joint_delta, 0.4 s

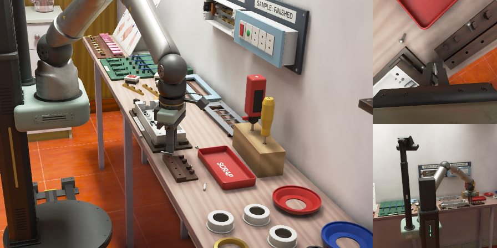R joints 49 41 -19 91 16 51 -40, 303 -506 25, 0 0 -100, -57 -82 0, 10. Torso joints 410. Base. Camera -43 -1648 619, 29 87 -40, 95 -31 3

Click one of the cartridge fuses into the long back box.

R504510506503501486489501
